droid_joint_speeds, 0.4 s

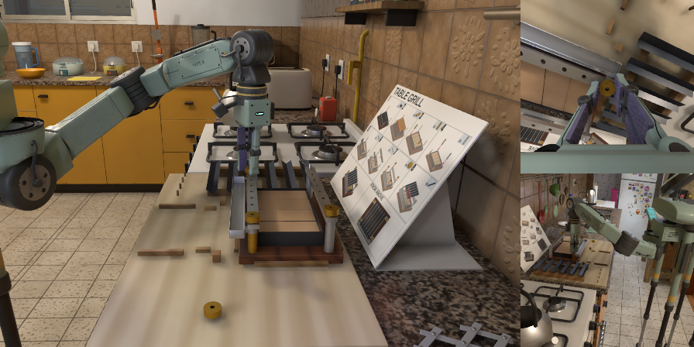R joints -53 108 70 98 -112 -107 -61, 693 1 104, -1 0 -100, -16 99 0, 23. Torso joints 580. Base. Camera 481 -860 401, 25 91 -34, 97 -26 1

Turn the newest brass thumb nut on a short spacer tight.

[-0.01, -0.01, 0.00, 0.02, 0.01, 0.01, 2.23, 0.87, 0.004, 0.000, 0.000, 0.000]
